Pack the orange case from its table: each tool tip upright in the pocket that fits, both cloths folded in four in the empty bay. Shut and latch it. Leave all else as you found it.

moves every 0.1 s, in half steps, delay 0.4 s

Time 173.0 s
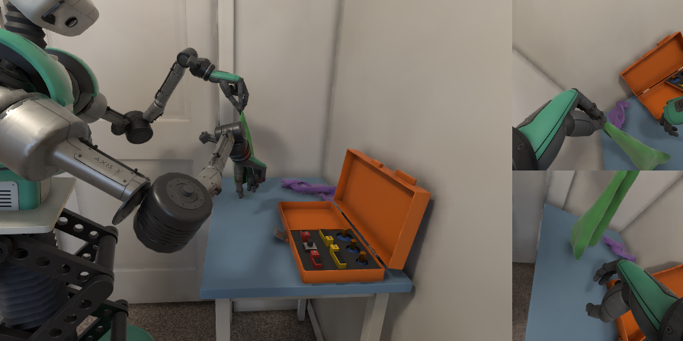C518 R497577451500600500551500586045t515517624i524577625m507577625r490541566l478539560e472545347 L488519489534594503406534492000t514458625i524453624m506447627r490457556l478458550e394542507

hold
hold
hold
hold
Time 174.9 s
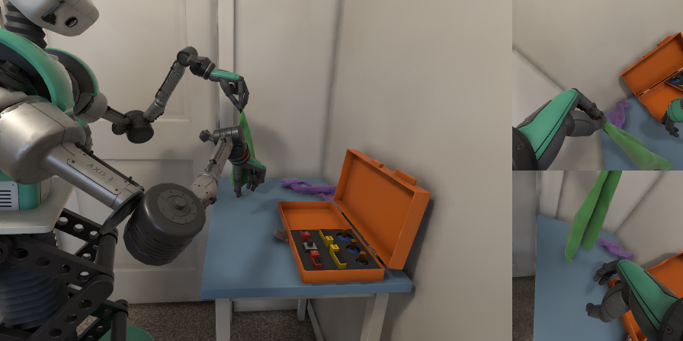C518 R496576451494599514559492580045t515517624i524577625m507577625r490541566l478539560e469548342 L489518489534594503407535492000t514458625i524453624m506447627r490457556l478458550e394541507

R493494496522518513500 L502486498500500498500
R493494496522518513500 L500486500
R490494498524518513500 L500488502500500498500
R491496496524518511500 L500488500
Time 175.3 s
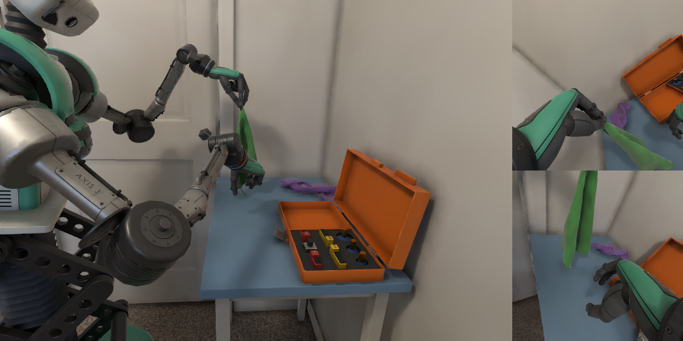C518 R494575450488594532570485570045t515517624i524577625m507577625r490541566l478539560e465553336 L489515489536593503407536492000t514458625i524453624m506447627r490457556l478458550e395540507

R491496496524516511500 L502486500498500498500
R493496496524516511500e468520485 L502486500498500498500
R492494498524518513500 L500486500501500496500
R490496498522518513500 L500486500
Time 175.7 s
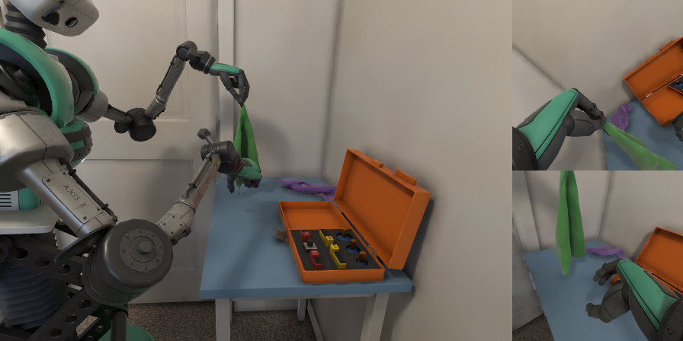C518 R492573450485586549580481557045t515517624i524577625m507577625r490541566l478539560e458558332 L489512489537593503407537492000t514458625i524453624m506447627r490457556l478458550e396539508

R490494498522518511500 L500486500
R490494498524518511500 L502488498500500498500
R488496499524518511500 L502486498
R490496500524518511500 L502486500500500498500
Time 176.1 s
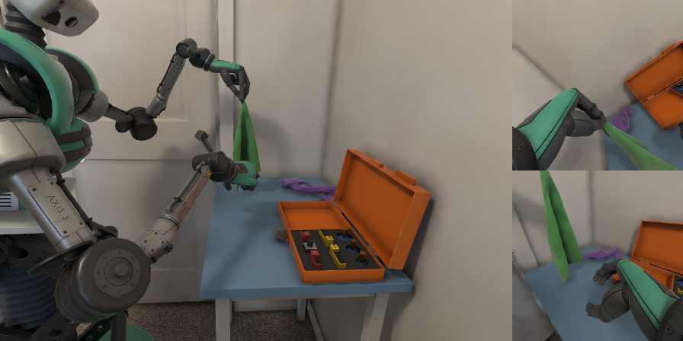C518 R491572450485574566588480543045t515517624i524577625m507577625r490541566l478539560e451563329 L490510489538592503408539492000t514458625i524453624m506447627r490457556l478458550e397538508

R490496498524518513500 L500488500
R490496498524518513500 L500488500500500498500
R490494498522518511500 L500486500
R490494500522518511500 L502486500500500498500
